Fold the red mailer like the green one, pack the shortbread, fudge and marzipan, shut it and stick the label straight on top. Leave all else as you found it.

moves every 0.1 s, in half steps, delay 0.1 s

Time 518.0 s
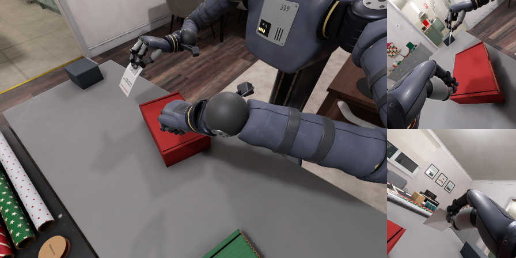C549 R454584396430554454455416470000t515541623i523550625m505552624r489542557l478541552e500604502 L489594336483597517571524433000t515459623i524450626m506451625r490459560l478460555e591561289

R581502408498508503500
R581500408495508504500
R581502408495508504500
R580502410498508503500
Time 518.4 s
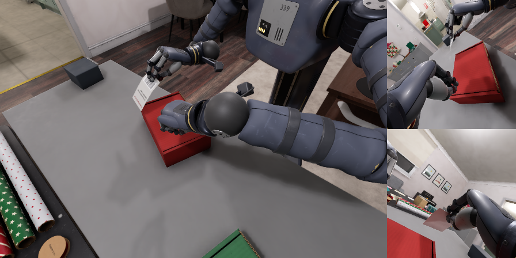C549 R471584376425551458455414475000t515541623i523550625m505552624r489542557l478541552e508618472 L489595336483597517571524433000t515459623i524450626m506451625r490459560l478460555e591561289

R568500424499508502500
R538500459
hold
hold
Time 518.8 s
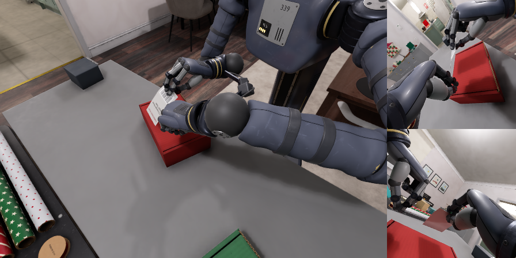C549 R482584363422550462455413477000t515541623i523550625m505552624r489542557l478541551e514621457 L489595335482597517571524433000t515459623i524450626m506451625r490459560l478460555e591561289

hold
hold
hold
R503502499
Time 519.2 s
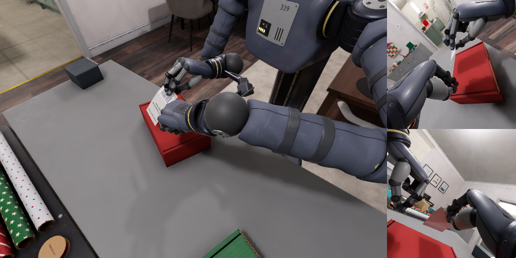C549 R482584363423550461455414477000t515541623i523550625m505552624r489542557l478541551e514621458 L489595336483597517571524433000t515459623i524450626m506451625r490459560l478460555e591561289

hold
R502502501
hold
Rt502516493m500493497r500501499
R502502501
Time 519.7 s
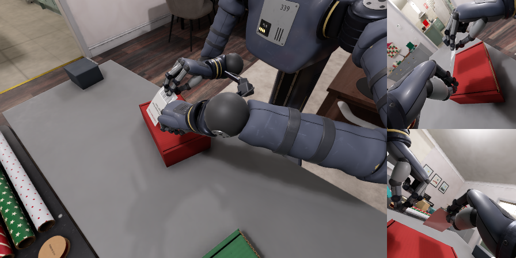C549 R482584363423550461455414477000t515541623i523550625m505552624r489542557l478541551e514621458 L489595336483597517571524433000t515459623i524450626m506451625r490459560l478460555e591561289

R503516502496502500500
R507536504490502497500
R515544506491502495500
R522542510495502497500
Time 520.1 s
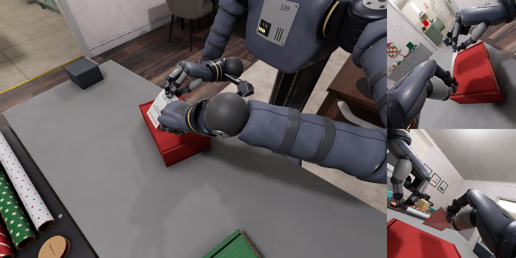C549 R483589364423550460453414482000t514541623i523550625m506552624r490543556l478541551e517623461 L489595336483597517571524433000t515459623i524450626m506451625r490459560l478460555e591561289

R525540512
R525540512 L501500503
R523538511 L485508526
R517536510 L465518556
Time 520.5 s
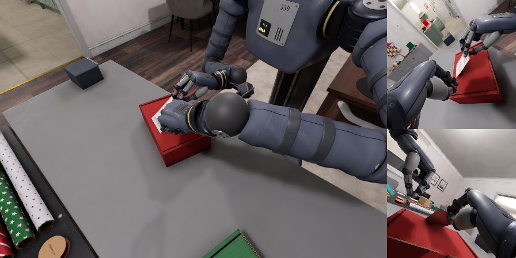C549 R488597366423550460453414483000t514541623i523550625m506552624r490543556l478541551e521624466 L488595336482597517571524434000t515459623i524450626m506451625r490459560l478460555e589561290

R511534509 L453522572
R510532506 L452522574e419510527
R510520503 L460522565
L469522554
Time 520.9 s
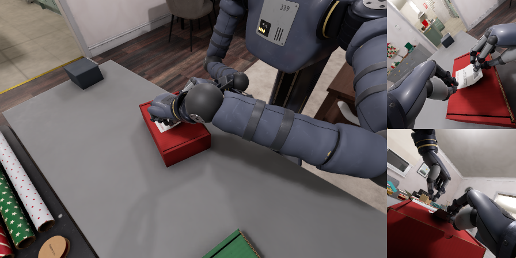C549 R490604367423550460452414483000t514541623i523550625m506552624r490543556l478541551e523625469 L478599351483597517571524433000t515459623i524450626m506451625r490459560l478460555e575563294

L481528537
R503502502 L490534522
L497538512
L501536510
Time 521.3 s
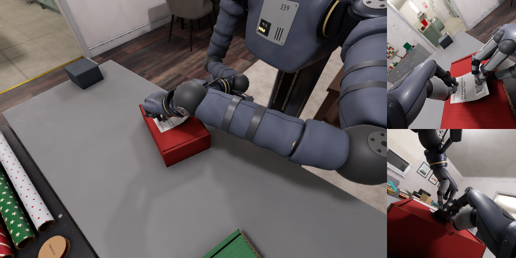C549 R490605367423550460452414483000t514541623i523550625m506552624r490543556l478541551e523625469 L473606358483597517571524433000t515459623i524450626m506451625r490459560l478460555e570567297

L501526505t500495499i499503499m500502499
Lt501485494i497509496m500508496
Lt503476488i496514493m499513492r499500499l500499499
Lt503474487i495515493m498514492r499499498l501499498
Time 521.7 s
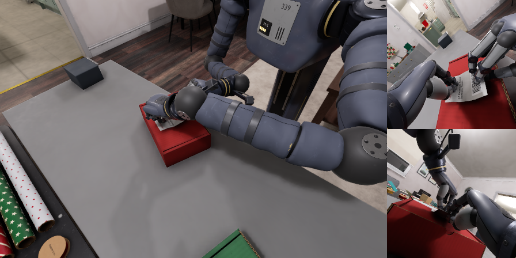C549 R490605367423550460453413483000t514541623i523550625m506552624r490543556l478541551e523625469 L473607358482597517571525434000t515455622i524450625m507450625r490459560l478460555e570568297

Rt502514494i498491496m500494497 L502520504r500499497
R500500500t501506498i499496499m500498499 Lt503477488i494510495l500499498
R500498500t500499500i500501500m500501500 Lr500499498l500499498
Rt500498500i500502500m500502500
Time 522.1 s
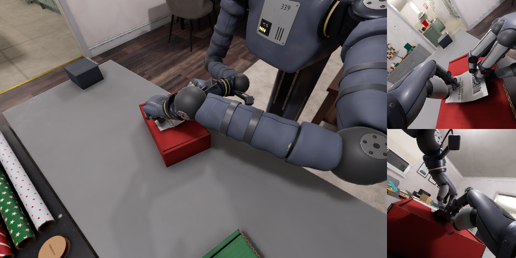C549 R490604367423550460453414483000t514540623i524551626m506552624r490543556l478541551e523625469 L473607359481597517570525434000t517452622i526453624m507451623r490458557l478459552e570568297

R500498500t500497500i500506501m500503500
R500498500t500496500i500504500m500504500
R502498501t501490501i500511500m500509501r500498503l500500502 Lr500500499
R502498501t501489501m500509501r500497504l501497503
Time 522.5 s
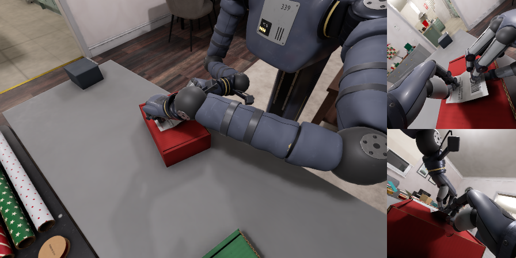C549 R490604367423550460453414483005t514535624i524555626m506556624r490543556l478541551e523625468 L473607359481597517570525434000t517452622i526453624m507451623r490457557l478458551e570568297

Rt502490501i500508500r500498507l501498505
Rt502493500l501499503
Rt502495500r500500504
Rl500500502
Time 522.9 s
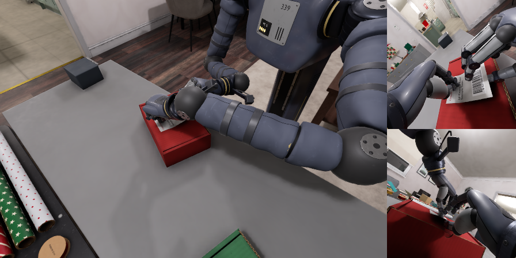C549 R490603367423550460453414483025t514524624i524565626m506564625r490540563l478539556e523625468 L473607359481597516570525434000t517452622i526453624m507451623r490457556l478458551e570568297

R510502506t502499500r500500502
R520502509t502501500r500500502
R527502513l501500502 L504518500
R532500516t500501499
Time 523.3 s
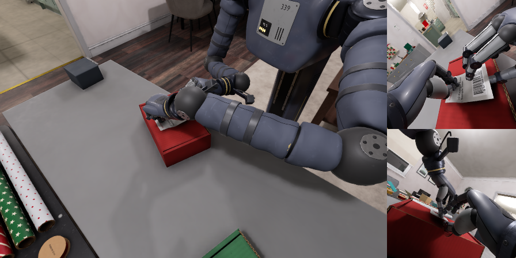C549 R492604368423550460453413484026t516524625i524565626m506564625r490540565l478539558e525625469 L473607359481597517570525434000t517452622i526453624m507451624r490457556l478458551e570568297

R527502513t499504500
R522504510t499505500
R515502506t499504500
R505502503
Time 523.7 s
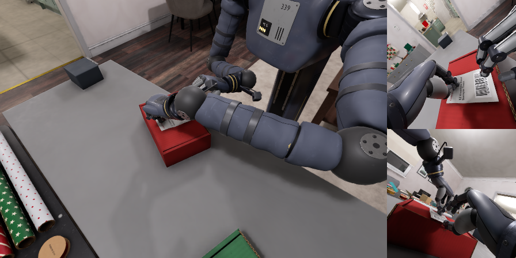C549 R498603371423550460452414483022t516528624i524565626m506564625r490540566l479539559e527626471 L473607359481597517570525433000t517452622i526453624m507451624r490457556l478458551e570568297

hold
Lt502479489i494510495m498512494r500499499l500500499
Lt501488494i495506498m497507497r500499498l500499498
Lt501496497i497502499m499503499
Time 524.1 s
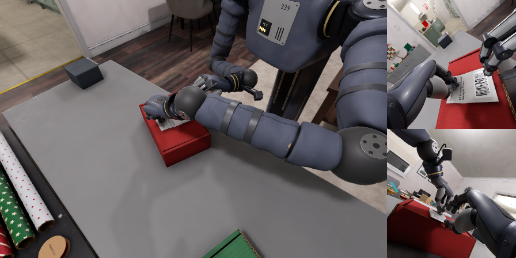C549 R498603371423550460453414483021t515529624i524565626m506564625r490540566l479539559e528626471 L473608359481597517570525433000t516451621i526453624m505452623r490457555l478458551e570568297

R498504499 Lt500506501i499498501m501498502r499499498l500499499
Lt501502500i499501499m501499501r499500502l500501502
R498504499 Lt502490496i497506497m500504499r500501504l501502503
Lt503479490i495513494m499509495r500501503
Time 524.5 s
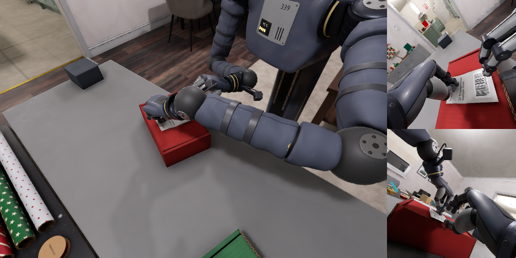C549 R498603371423550460453414483021t515529624i524565626m506564625r490540566l479539559e527626471 L473608359481597517570525433000t516454621i525450626m505453623r490457555l478458550e570568297

Lt503478489i495514493m500511494l501500501
Li494514493r500500499l500499499
R498496508502500501500 L506510501t501480490i493512494
R487480527507498504500 L507494500499498497500t501486494i494509496m499508497
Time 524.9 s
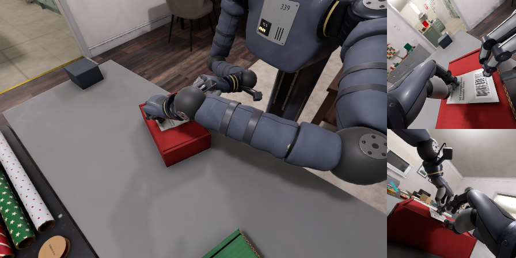C549 R497603371423550460453414483021t515529624i524565626m506564625r490540566l479539559e527626471 L473608359481597517570525434000t517450620i527452625m506455622r490457557l478458552e570568297

R470470543509496505500e453484537 L516480505t500493497i494507497m500503499l501500501
R452470551507496504500 L534480517t500497499i495505498m500498501r500500501l501501501e506490494
R436474555 L544498523t500502501i497503499m500495503r500499499l500500499e511494493
R427476554 L534516517t499509503i500501500m500492505
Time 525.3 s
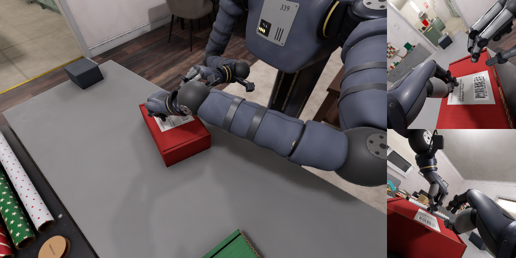C549 R488597381423550461455413477021t515529624i524565626m506564625r490540566l479539559e517621483 L478605361482597517571525434000t516447620i524450625m505460620r490457557l479459552e573565295

R424476555 L520524509t499510502i500501500r500500501l500500501
R422478554 L509522505i500501500r500501503
R424478555 L504508505t498509502i500501500l501501503
R424476555 L505490503498500499500r500501502l501501502
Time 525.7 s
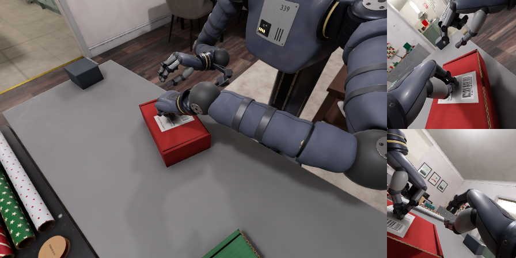C549 R471592392423550460455413477021t515529624i524565626m506564625r490540566l479539559e507611498 L481608362482597517571525434000t516449619i525450626m505460619r490458558l478459552e575567295

R434480545 L514478508t497508502m499491506
R467490525 L531482518i500499500r500501501
R495500509 L542498522l500500501
L536516518t497508501i501499500
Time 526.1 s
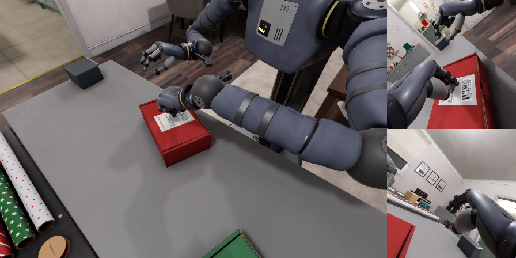C549 R460588400423550460455413478021t515529624i524565626m506564625r490540566l479539559e503604505 L485605365482597516571524434000t516450619i525450626m505461619r490459560l479460554e577566294

L521524512i501498501
L509522505t496508501i502497501m498489507
L503510502
L503486502
